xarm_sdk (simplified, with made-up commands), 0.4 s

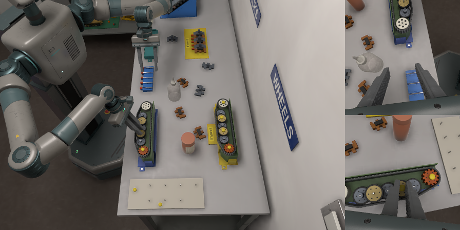R 601 -139 128, 43 7 -90, 18 -98 1, 14. L 478 164 174, 20 -38 -90, -89 -47 0, 60. Base. Camera 1045 -541 1122, -30 45 -84, 88 46 -6
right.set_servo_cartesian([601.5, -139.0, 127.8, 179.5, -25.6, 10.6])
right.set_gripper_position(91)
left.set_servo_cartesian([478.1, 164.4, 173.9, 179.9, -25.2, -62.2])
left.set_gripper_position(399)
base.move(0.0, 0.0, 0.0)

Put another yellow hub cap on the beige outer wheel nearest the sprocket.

right.set_servo_cartesian([601.1, -138.1, 116.7, 179.9, -25.6, 10.8])
right.set_gripper_position(3)
left.set_servo_cartesian([478.0, 163.9, 174.1, 179.9, -25.1, -62.2])
base.move(0.1, 0.0, 0.0)
